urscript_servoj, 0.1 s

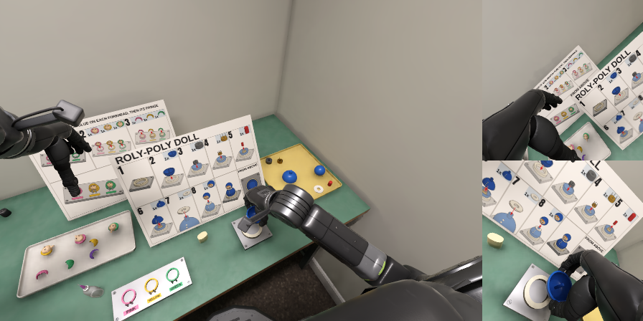R joints 2 31 -26 129 11 -81 31, 357 -169 84, 1 0 -100, 99 15 0, 47, tips 15 14 124, 23 77 125, 6 77 125, -10 42 56, -22 42 51. L joints 87 54 -72 124 -117 90 -114, 439 196 342, 0 0 -100, -100 0 0, 96, tips 15 12 123, 21 -106 124, 4 -106 125, -13 -107 122, -28 -104 102. Torso joints 383. Base. Camera 66 -24 674, 64 -21 -74, -32 -95 0
servoj([0.0286, 0.5388, -0.4611, 2.2545, 0.1850, -1.4125, 0.5462]) # right
rq_move(129) # right
set_thumb([0.015, 0.014, 0.124]) # right
set_index([0.023, 0.077, 0.125]) # right
set_middle([0.006, 0.077, 0.125]) # right
set_ring([-0.010, 0.042, 0.056]) # right
set_little([-0.022, 0.042, 0.051]) # right
servoj([1.5240, 0.9492, -1.2489, 2.1601, -2.0359, 1.5714, -1.9963]) # left
rq_move(0) # left
set_thumb([0.015, 0.012, 0.123]) # left
set_index([0.021, -0.106, 0.124]) # left
set_middle([0.004, -0.106, 0.125]) # left
set_ring([-0.013, -0.107, 0.122]) # left
set_little([-0.028, -0.104, 0.102]) # left
set_torso([0.383])
set_base([0.000, 0.000, 0.0000])

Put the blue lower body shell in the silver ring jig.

servoj([0.0059, 0.5074, -0.5042, 2.2251, 0.1299, -1.3802, 0.5545]) # right
rq_move(167) # right
set_thumb([0.016, 0.028, 0.122]) # right
set_index([0.023, 0.070, 0.124]) # right
set_middle([0.006, 0.070, 0.123]) # right
set_ring([-0.010, 0.043, 0.056]) # right
set_little([-0.022, 0.042, 0.050]) # right
set_base([0.000, 0.000, 0.0002])
